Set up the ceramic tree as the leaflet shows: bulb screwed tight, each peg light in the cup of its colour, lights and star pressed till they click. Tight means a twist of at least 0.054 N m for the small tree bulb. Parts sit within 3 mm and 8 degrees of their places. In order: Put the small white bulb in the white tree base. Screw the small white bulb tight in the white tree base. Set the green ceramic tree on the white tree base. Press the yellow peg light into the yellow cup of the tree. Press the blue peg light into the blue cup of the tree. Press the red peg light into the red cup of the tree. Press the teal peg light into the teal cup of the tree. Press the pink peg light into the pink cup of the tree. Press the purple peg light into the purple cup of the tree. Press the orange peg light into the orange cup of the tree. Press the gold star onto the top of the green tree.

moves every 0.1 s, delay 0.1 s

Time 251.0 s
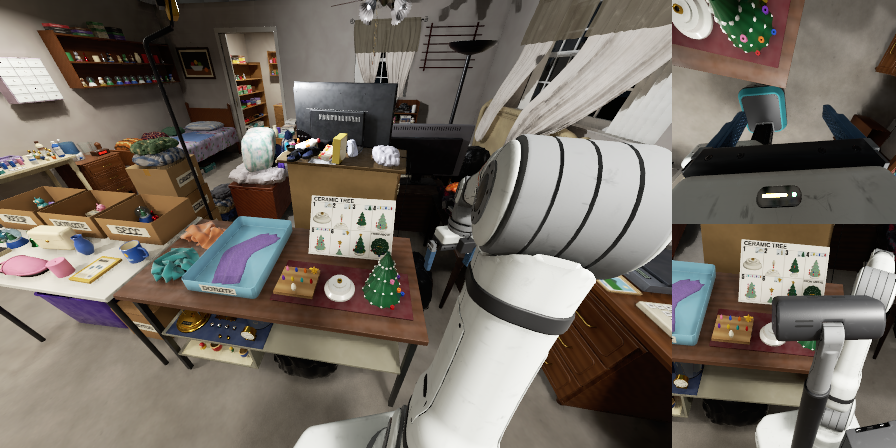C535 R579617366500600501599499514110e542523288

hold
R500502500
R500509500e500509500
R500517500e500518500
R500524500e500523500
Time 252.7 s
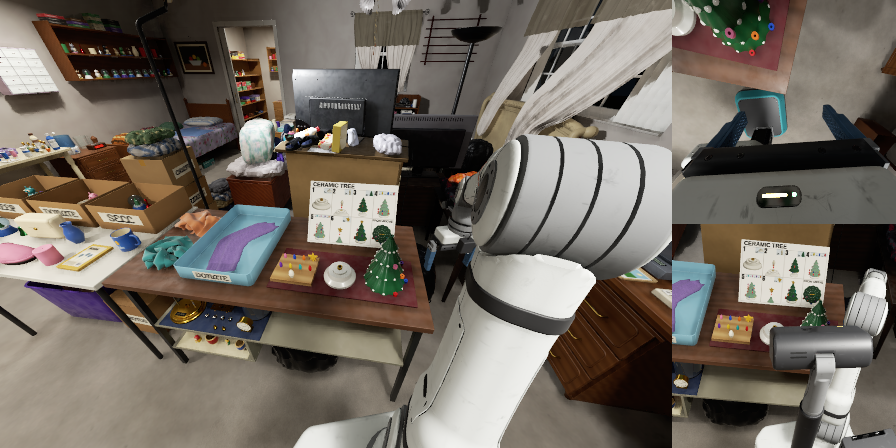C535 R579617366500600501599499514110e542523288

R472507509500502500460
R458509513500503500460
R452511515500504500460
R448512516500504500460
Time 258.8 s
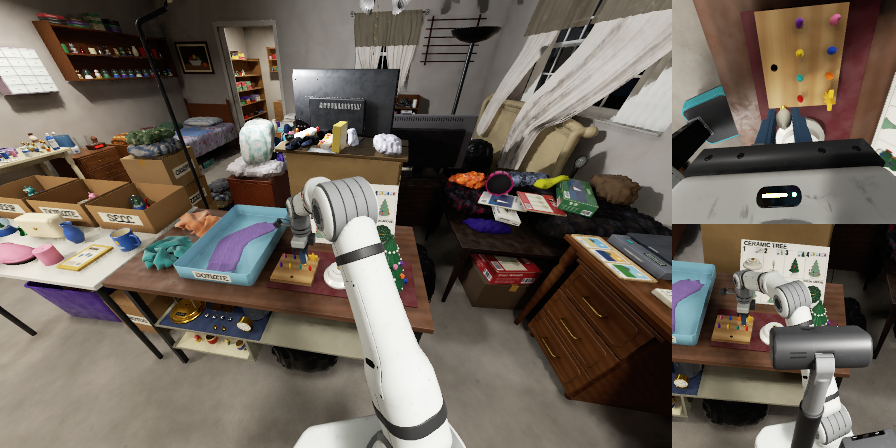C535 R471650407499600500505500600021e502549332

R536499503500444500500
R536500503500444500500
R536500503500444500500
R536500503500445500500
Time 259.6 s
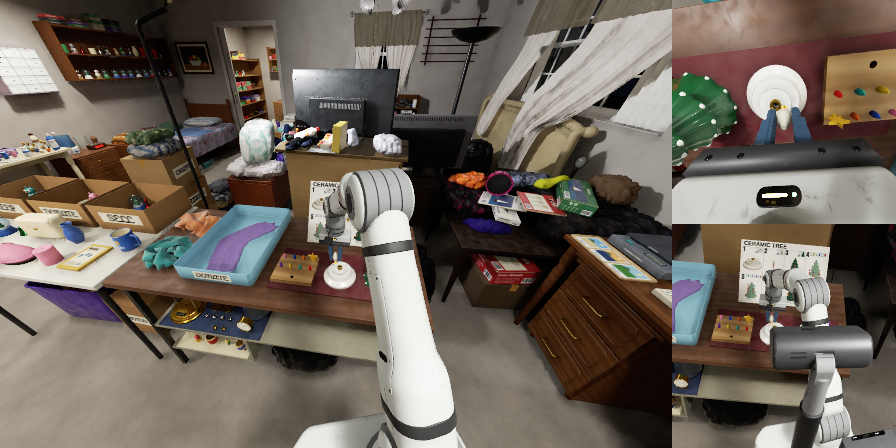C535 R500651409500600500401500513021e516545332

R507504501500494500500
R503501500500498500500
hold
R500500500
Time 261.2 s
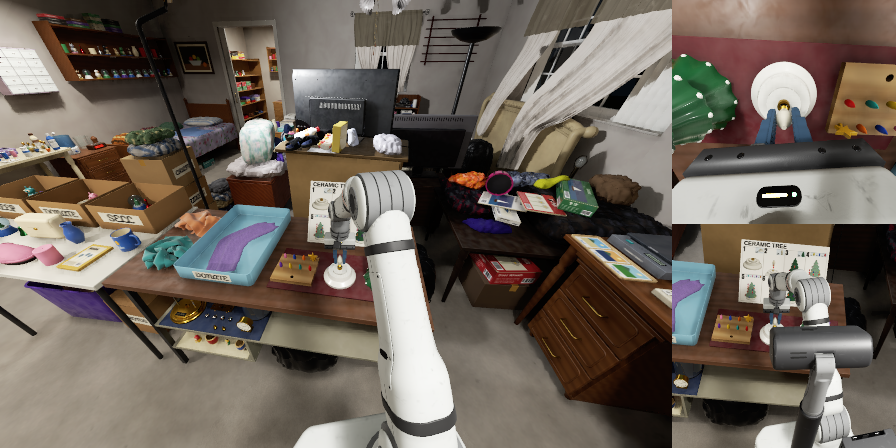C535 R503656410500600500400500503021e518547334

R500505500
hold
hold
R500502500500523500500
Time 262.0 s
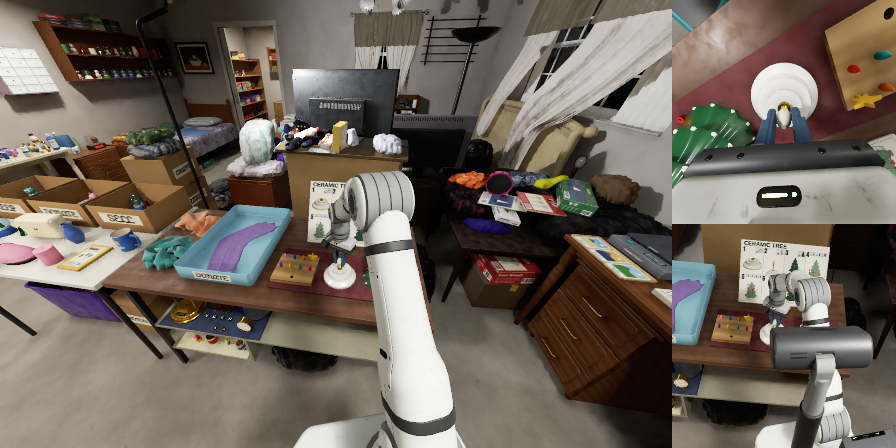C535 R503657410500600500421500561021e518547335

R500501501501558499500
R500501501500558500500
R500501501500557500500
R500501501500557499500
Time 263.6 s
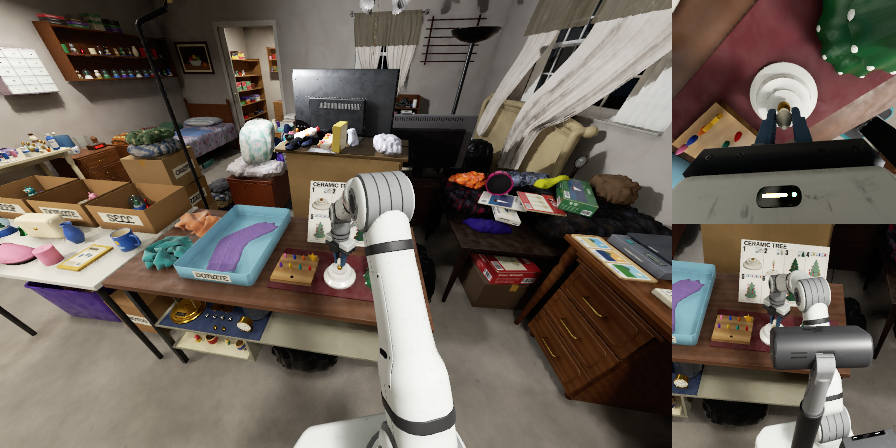C535 R503658410500600500566500425021e518548335

R499500500501557500500
R499500500500556500500
R499500501500556500500
R499500501501557499500
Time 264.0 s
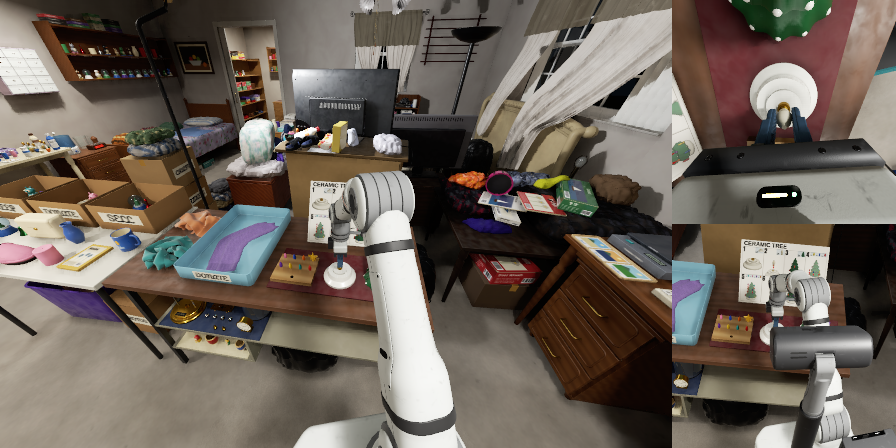C535 R503658410500600500489500401021e518547335

R499500501501557499500
R499500501501557500500
R499499501501553500500
R499499501500534500500
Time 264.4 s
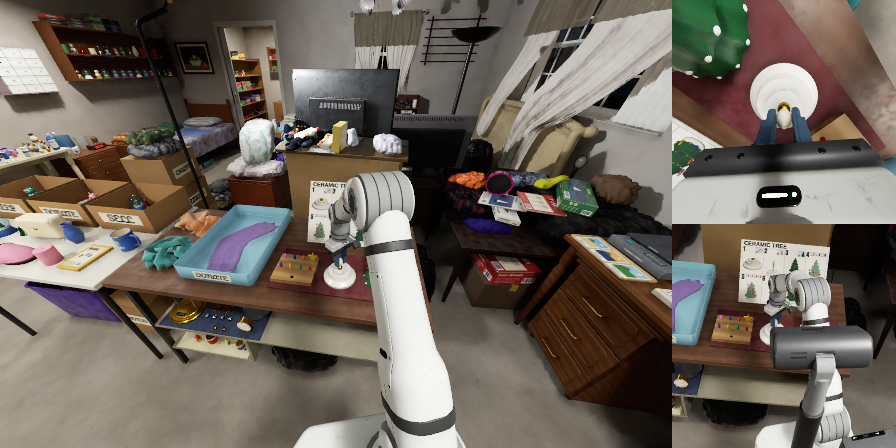C535 R503658410500600500419500441021e517547335

hold
R499499502501502500500
hold
hold
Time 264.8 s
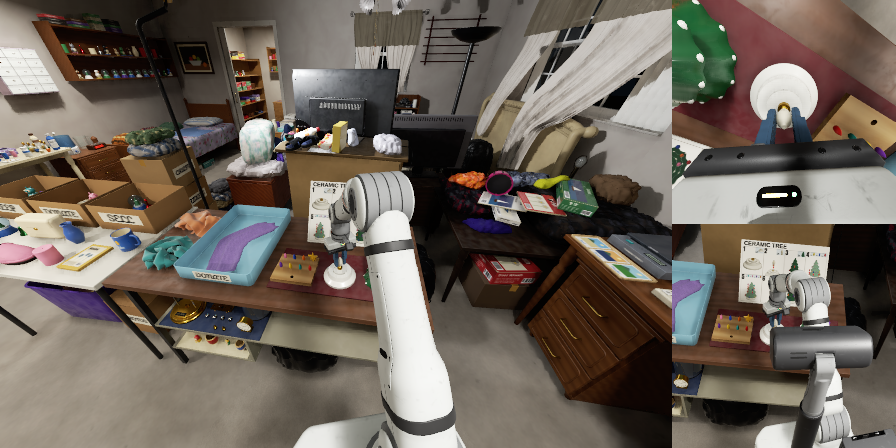C535 R503658410500600500409500459021e517548335

hold
R499499501500499500507
hold
hold
hold
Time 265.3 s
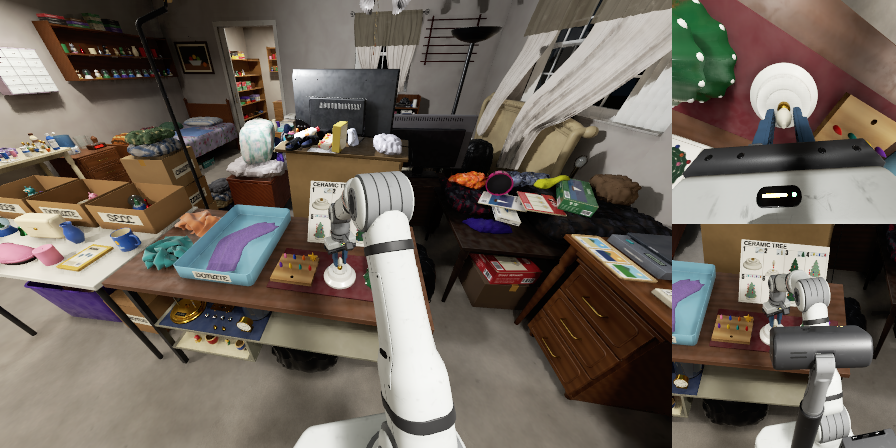C535 R503658410500600499409500459028e518548335

R500500500501496500500
R500500500501477500500
R500500500500456500500
R501499500499445501500
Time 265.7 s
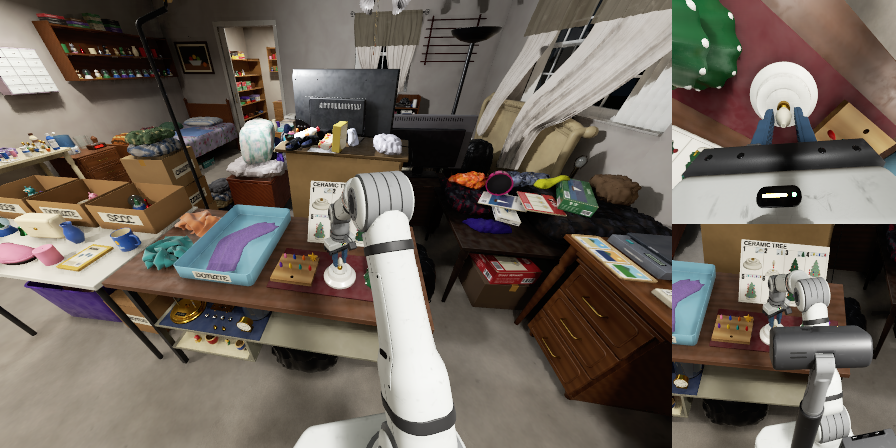C535 R503658410500600501420501440028e517547335

R501500500499443501500
R500500499500443501500
R499500499500443501500
R500499500500443500500
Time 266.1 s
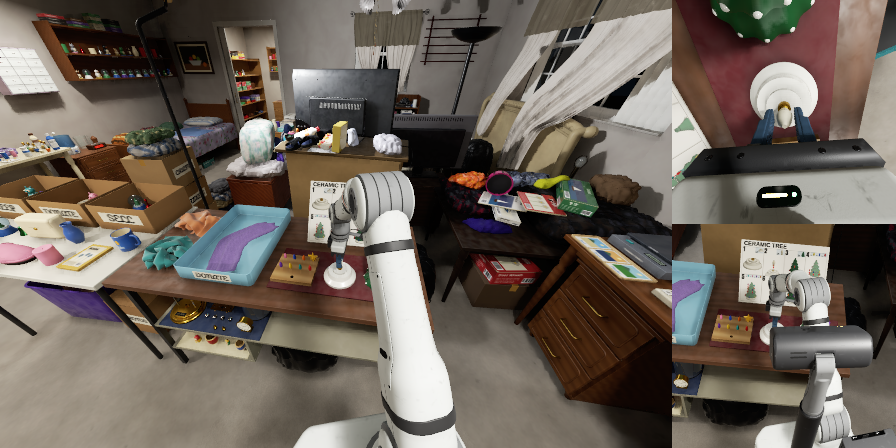C535 R503658410500600500491500400028e518548335

R501499500500443500500
R500499500500443501500
R500500499500443501500
R500500500500444500500
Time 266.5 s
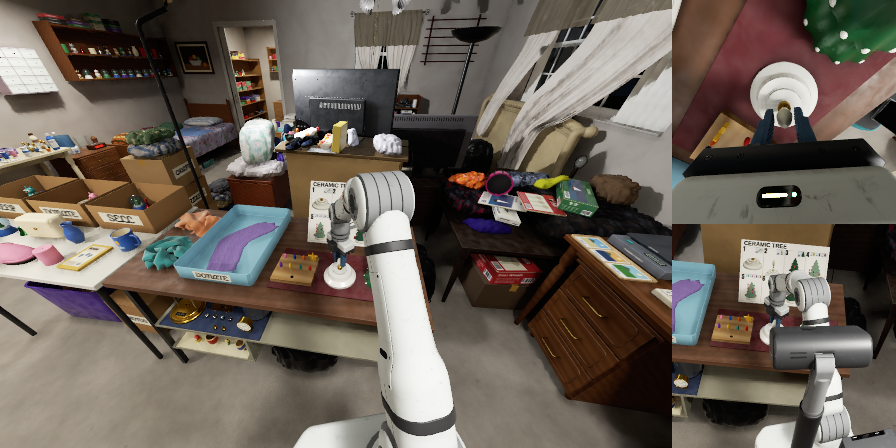C535 R503657410500600500568500427028e518547334

R500500500500444500500
R500499500499443500500
R500500499499443501500
R500500499500443501500
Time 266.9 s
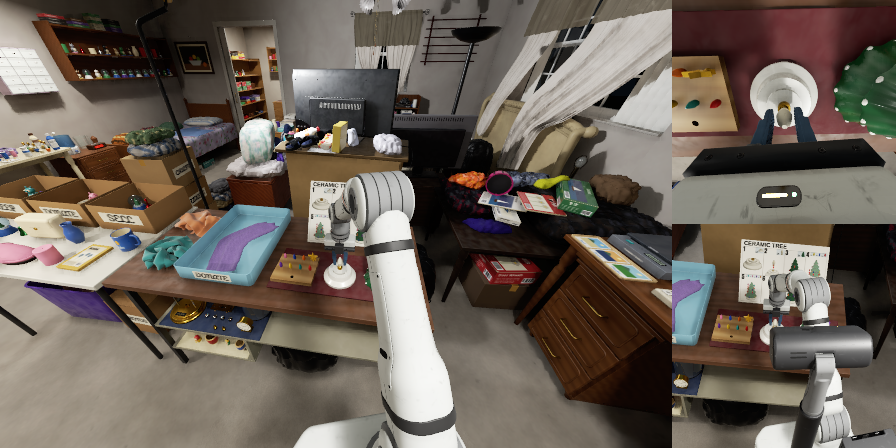C535 R503657410500600500600500501028e518547334

R500500500500443501500
R500499500500443500500
R500499500500443500500
R500499499500443500500
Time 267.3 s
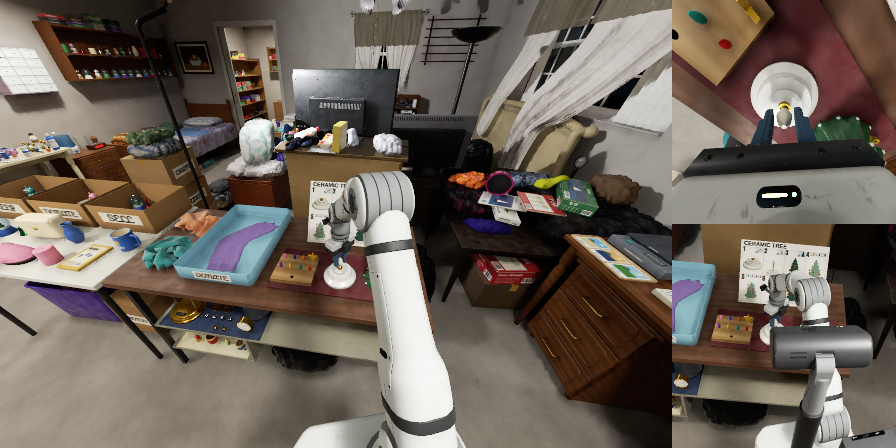C535 R503657410500600500567500575028e518547334

R500500500500444501500
R500500500500444501500
R501500500500447500500
R500499499500466500500
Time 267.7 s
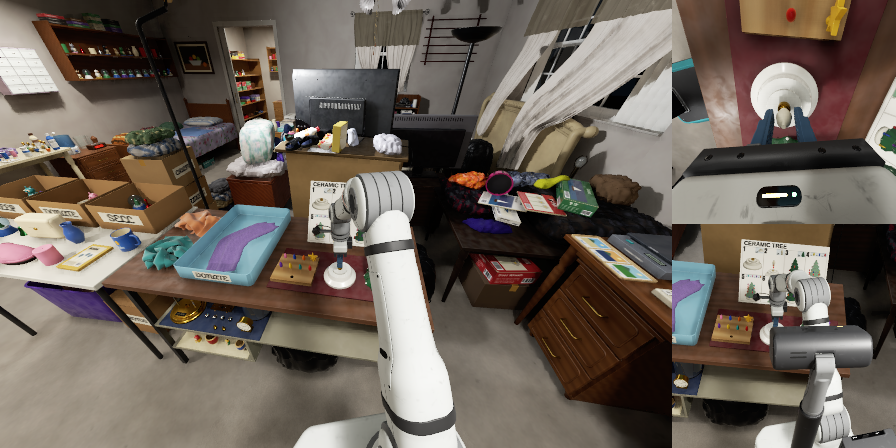C535 R503657410500600500490500600028e518547334

R500500500500487500500
R500500500
R500500500500500500490
hold
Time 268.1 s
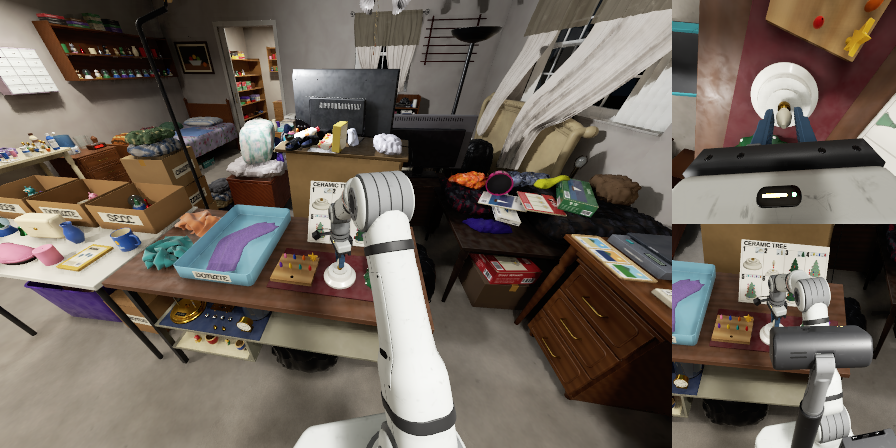C535 R503657410500600500470500595028e518547334

hold
hold
R500500500500504500500
R500500500500523500500
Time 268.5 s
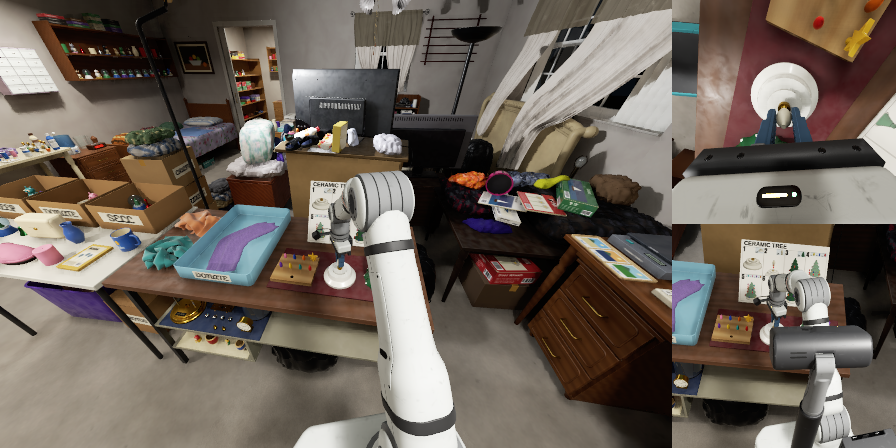C535 R503657410500600500471500596021e518547334

R500500500500544500500
R500500500500555499500
R500500500500557499500
R500500499500557499500
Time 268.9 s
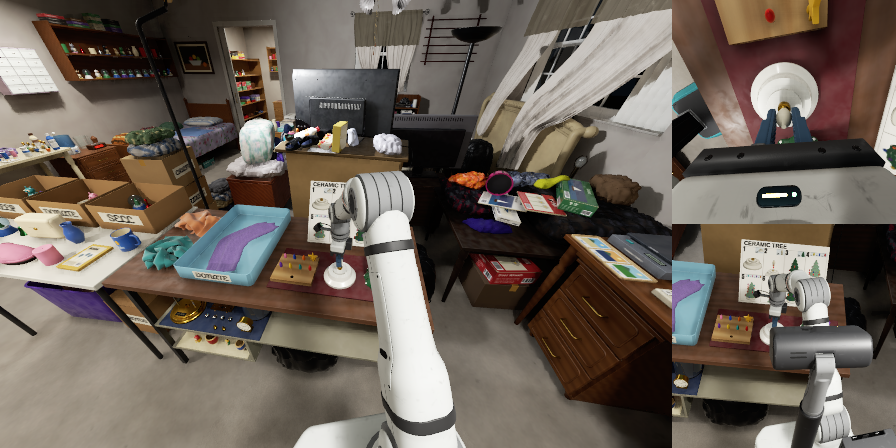C535 R503657410500600500533500594021e518548335

R500500499501557500500
R500500499500557499500
R500500499500557499500
R500500499500557499500
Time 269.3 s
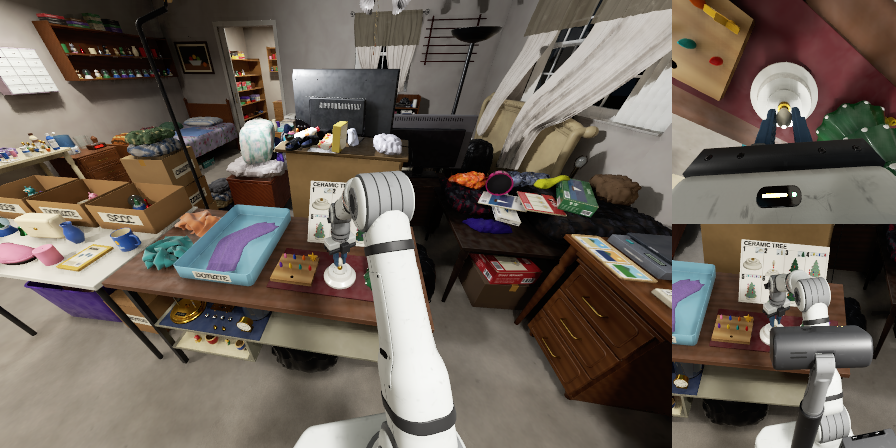C535 R503658410500600500592500539021e518547334

R500500499500557500500
R500500499500557500500
R499500499500557499500
R499500499500556499500
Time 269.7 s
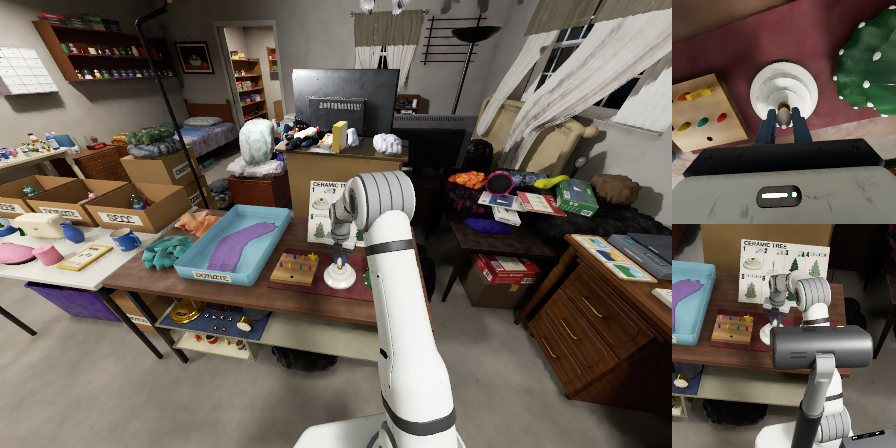C535 R503658410500600500591501458021e518547334

R499500499500556499500
R499500499500557500500
R499500499500557500500
R499500499500557500500
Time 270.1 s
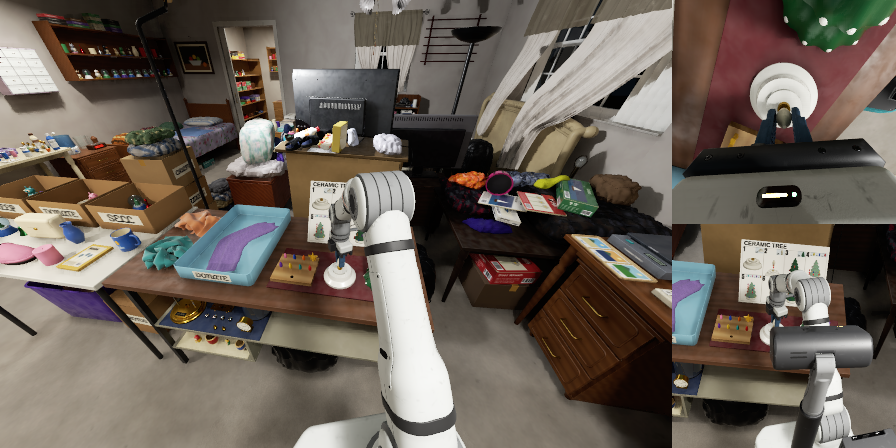C535 R503658410500600500530500405021e518547334

R499500500500557500500
R499500500500557500500
R499500500500557499500
R499500500500557499500
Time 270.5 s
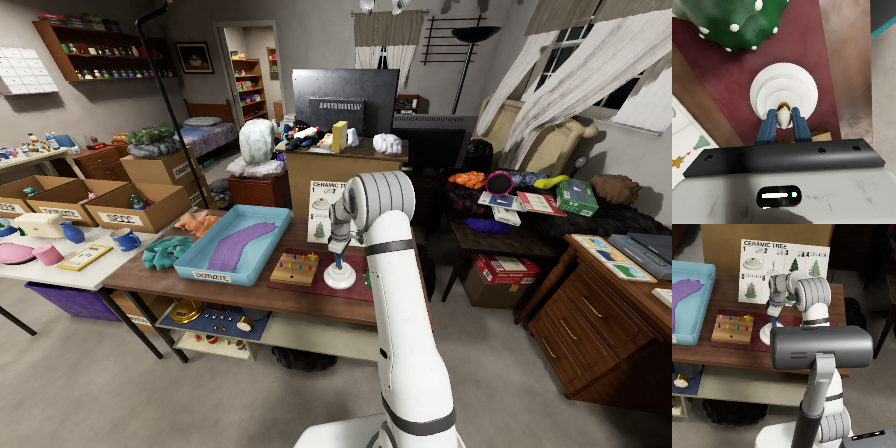C535 R503658410500600500449500414021e518547334

R499500500500553500500
R499500500500534500500
hold
hold
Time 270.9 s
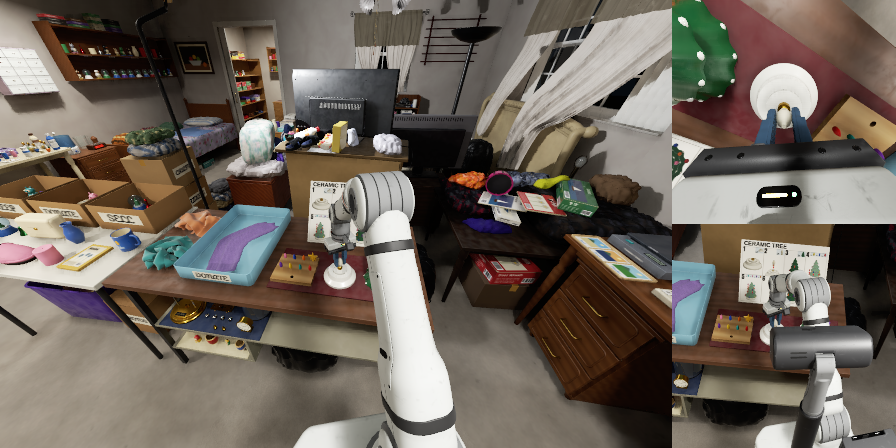C535 R503658410500600500409500459021e518548335

hold
R499500500501500500507
hold
hold
R499500500500499500500
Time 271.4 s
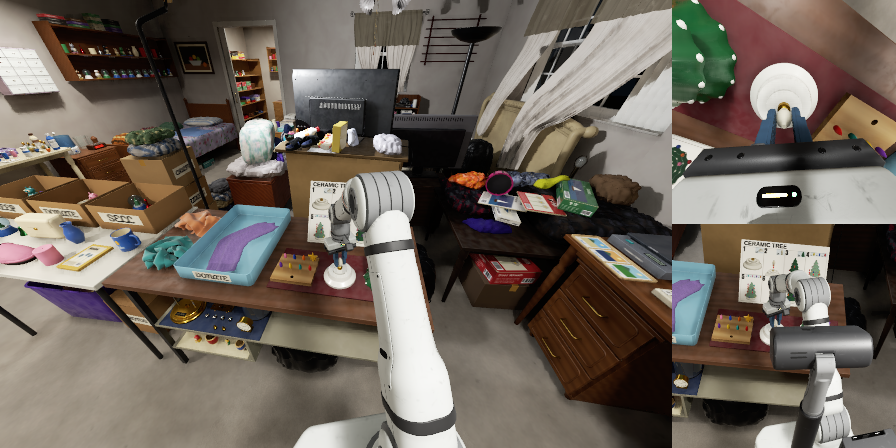C535 R503658410500600500409500459022e517547334

hold
hold
R501500500500487500500
R501499500500465500500
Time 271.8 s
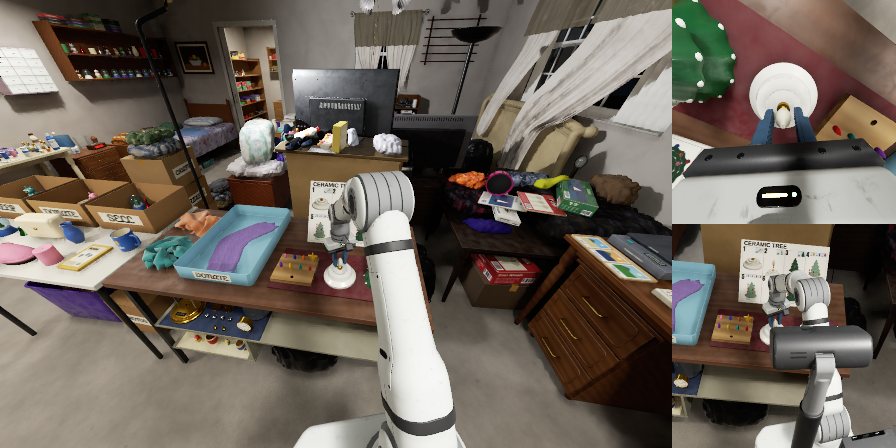C535 R503658410500600500409500459028e517547334

R500499500500450501500
R500499500500444501500
R500500500500443500500
R500500500500443500500
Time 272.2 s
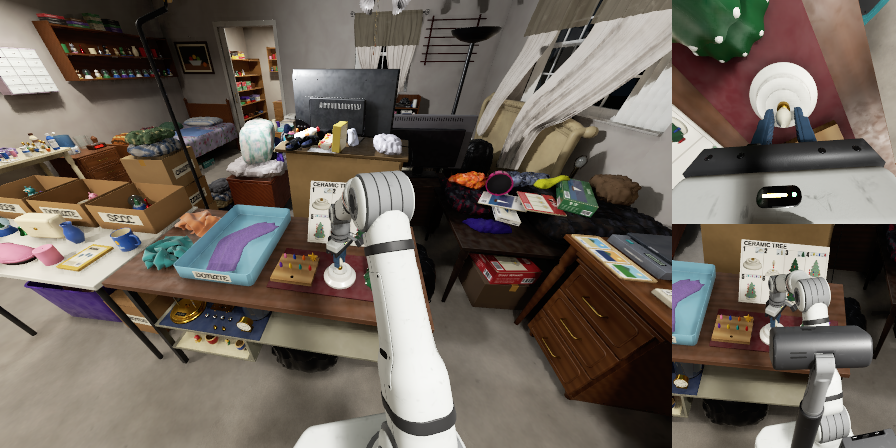C535 R503658410500600500451500413028e518547334

R500500500499443500500
R500500500499443501500
R500500500500443501500
R500499499500444501500
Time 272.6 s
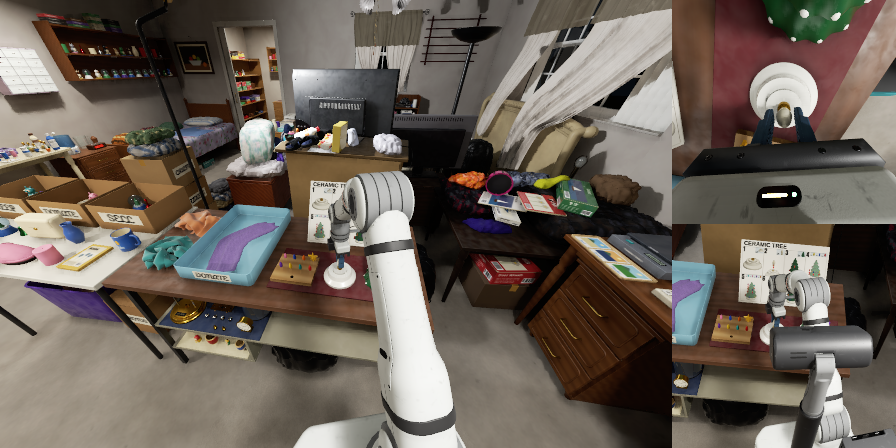C535 R503658410500600500532500405028e518548335

R500499499500444500500
R500500500500443500500
R500500500500443500500
R500499500499443501500
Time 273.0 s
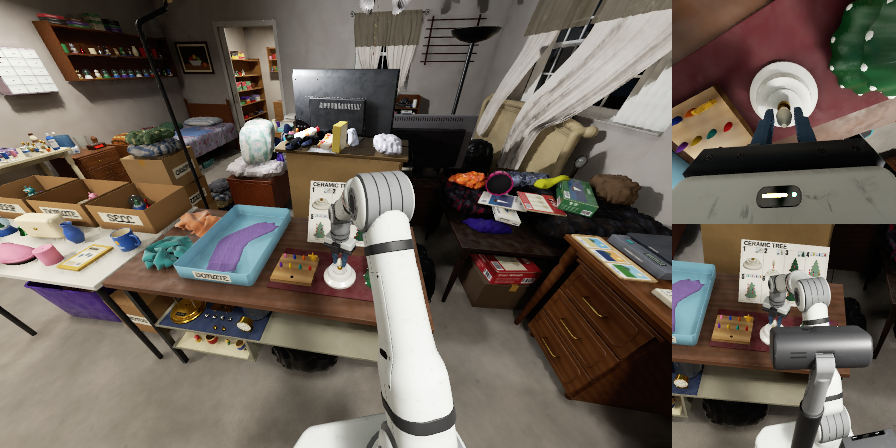C535 R503658410500600500592500460028e518547334

R500499500499443501500
R500500500500443500500
R500500500500443500500
R500500500500443501500
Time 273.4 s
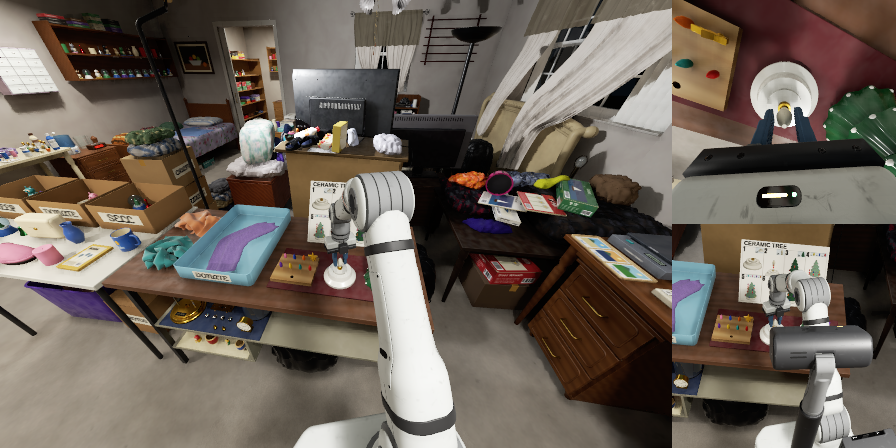C535 R503658410500600500591500541028e518547334

R500500500500444501500
R500500499500444500500
R500499499500443500500
R500499500500443501500
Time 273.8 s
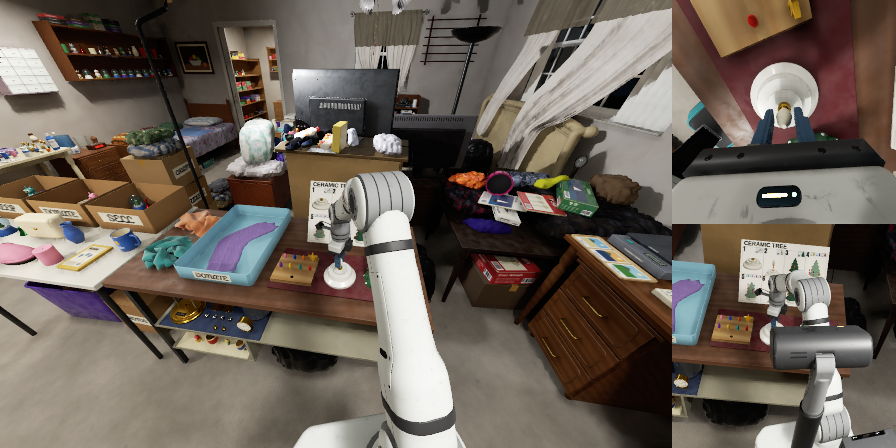C535 R503658410500600500531500595028e517547335

R501499500500455501500
R500500500500478500500
R500500500
R500500500500500500500
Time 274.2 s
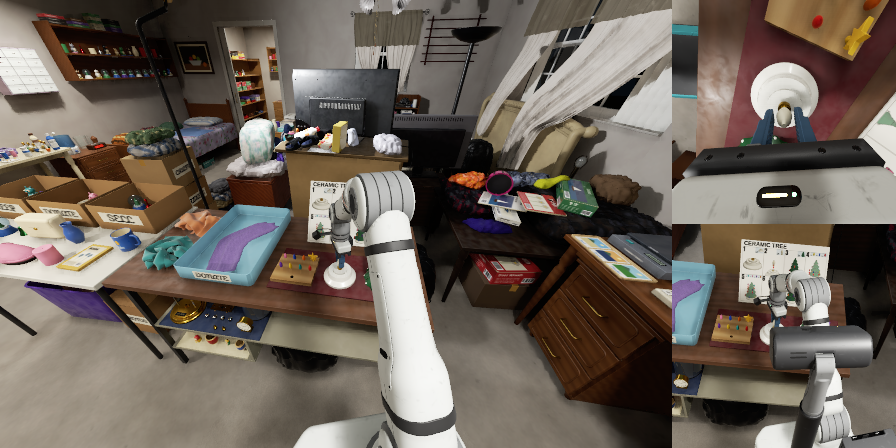C535 R503658410500600500471500596028e518547334

R500500500500500500490
hold
hold
hold
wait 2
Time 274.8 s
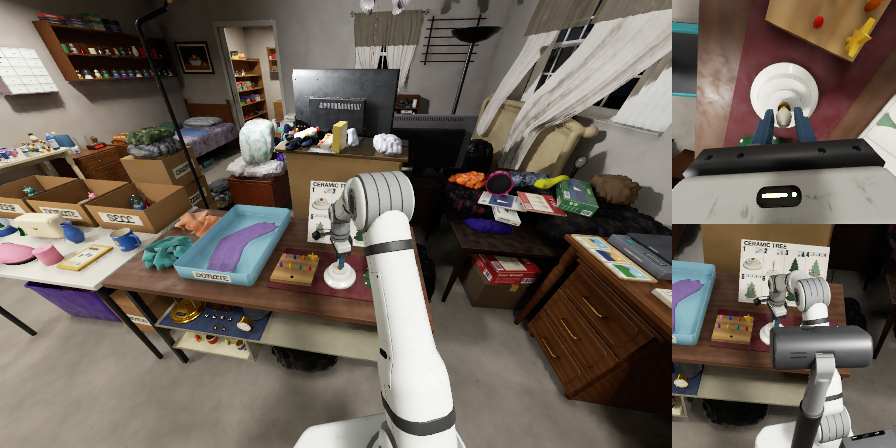C535 R503658410500600500470500595028e517548335

hold
hold
R500499500500512500500
R500499500500535500500
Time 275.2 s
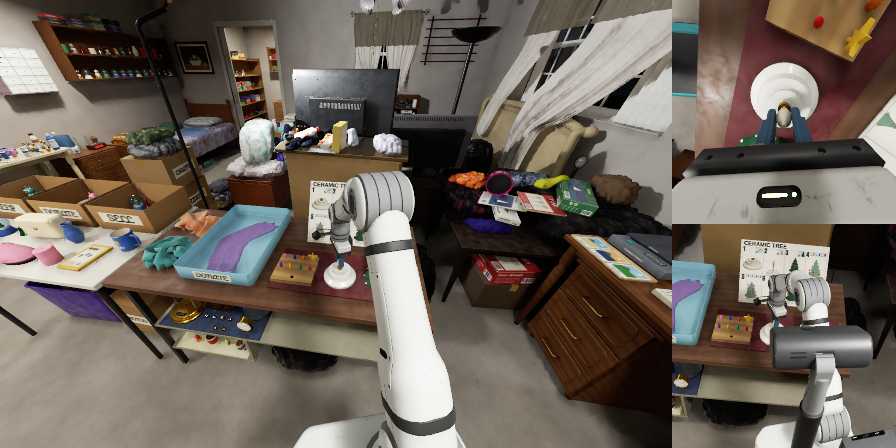C535 R503658410500600500472500596021e518548335

R500500500500551499500
R500500500500556499500
R500500500500557499500
R500500499500557500500
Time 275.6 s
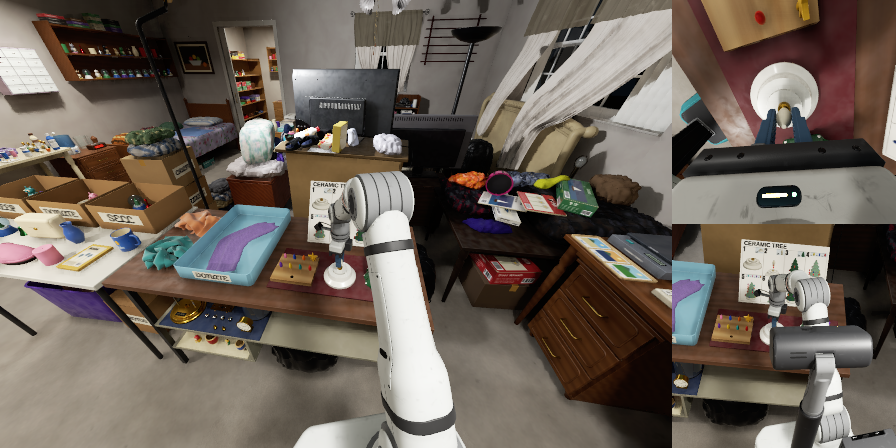C535 R503658410500600500543500590021e517548335

R500500499500557500500
R500500499500557499500
R500500499500556499500
R500500499500556499500
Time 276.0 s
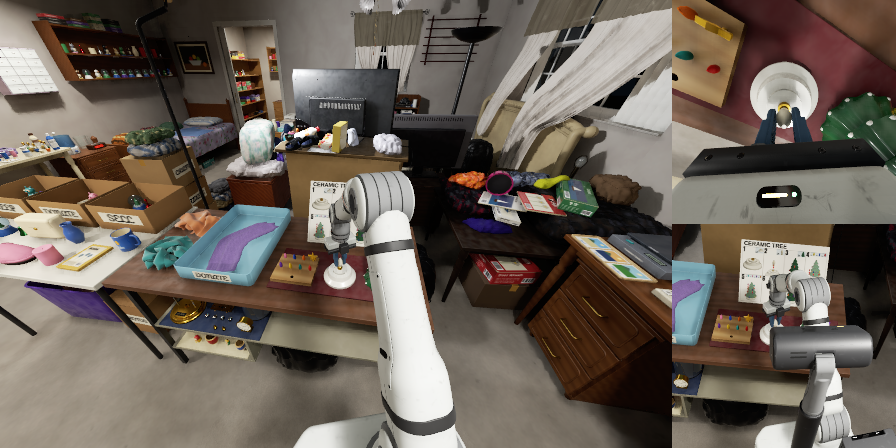C535 R503658410500600500596500529021e518548335

R500500499500557499500
R500500499500557499500
R500500499500557499500
R499500499500557499500
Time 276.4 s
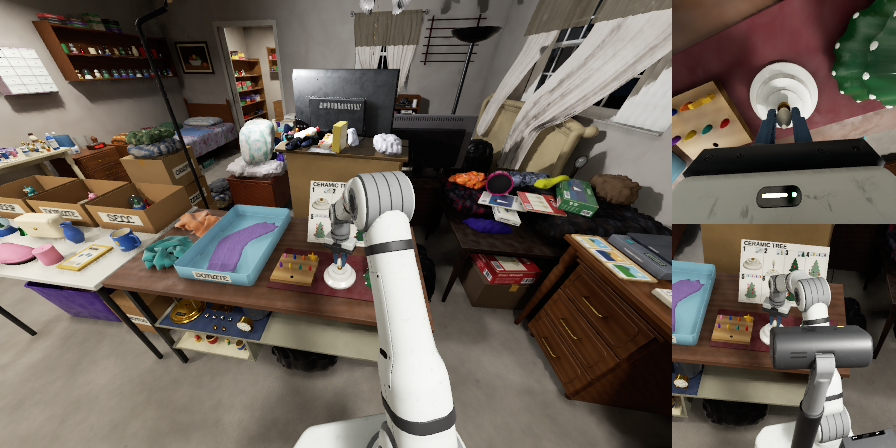C535 R503658410500600500586500449021e518548335

R499500499500557499500
R499500499500557500500
R499500499500557500500
R499500499500557500500
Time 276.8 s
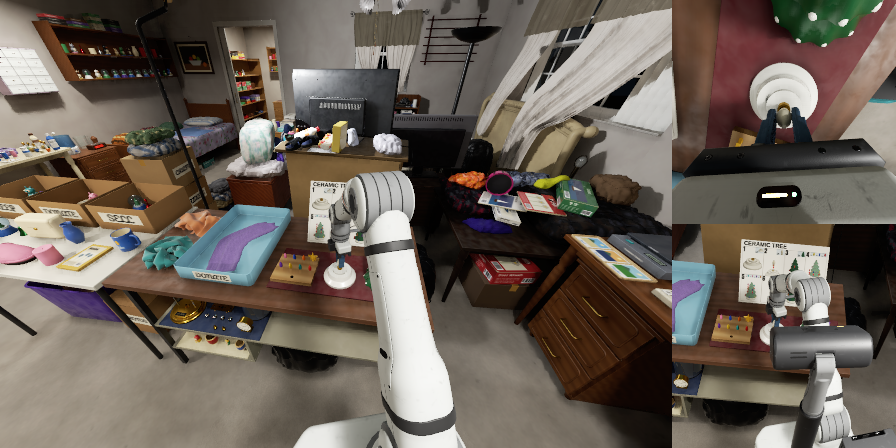C535 R503658410500600500520500402021e518547334

R499500500500556500500
R499500500500556500500
R499500500500557499500
R499500500500557499500
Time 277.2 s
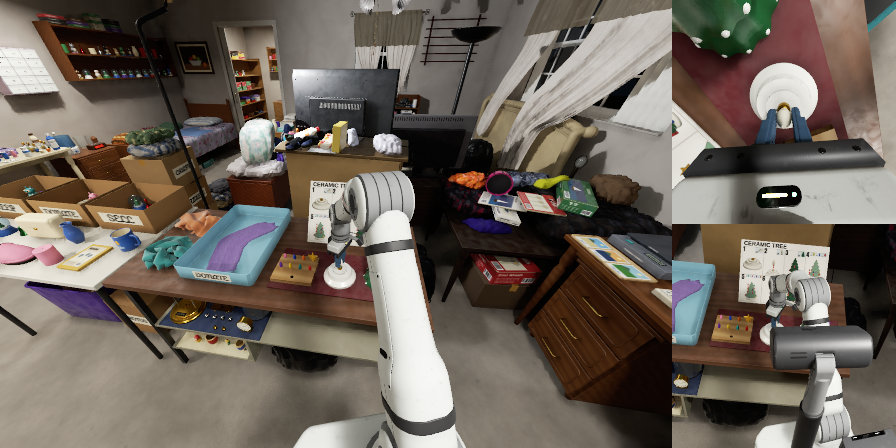C535 R503658410500600500441500419021e518547335

R499500500500545500500
R499500500500522500500
R499500500500506500500
hold
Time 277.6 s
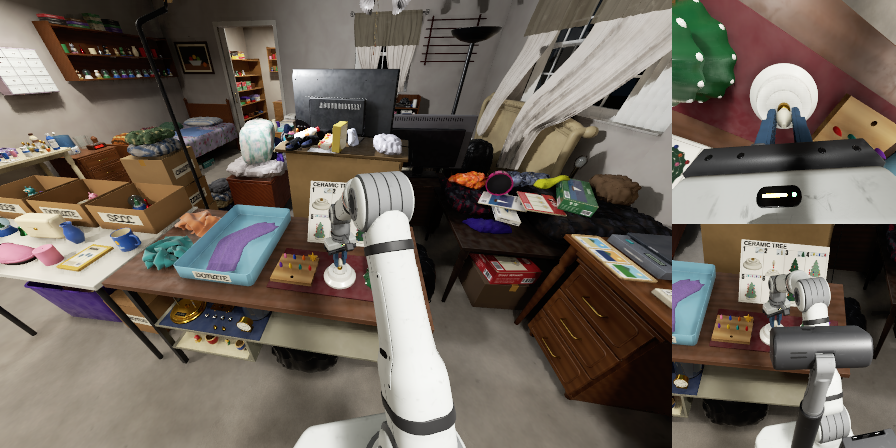C535 R503658410500600500409500459021e518548335

hold
R499500500501499500507
hold
hold
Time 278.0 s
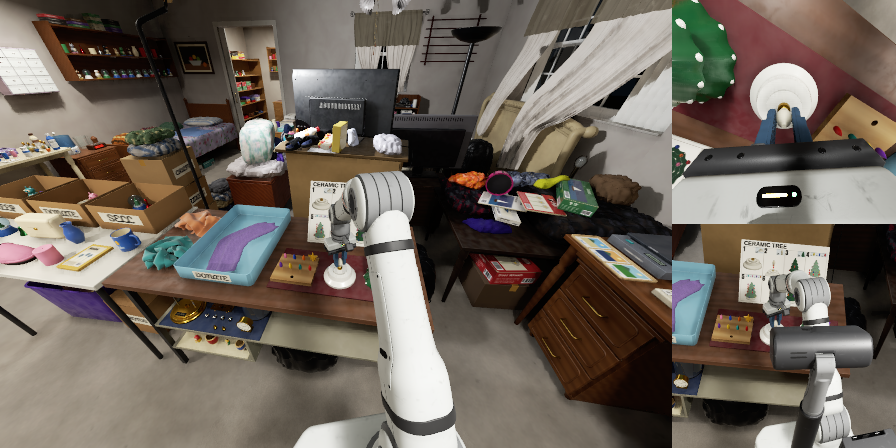C535 R503658410500600500409500459022e517548335

R500499500500500500500
R501499500500488500500
R500499500500465500500
R500500500500449500500
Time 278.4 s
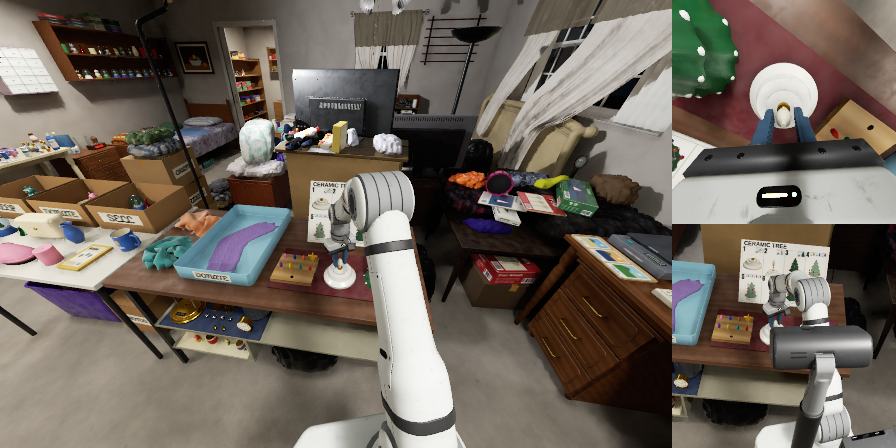C535 R503658410500600500415500447028e517547334

R500500500500444501500
R500500500499443501500
R500499500499443500500
R500500500500443500500
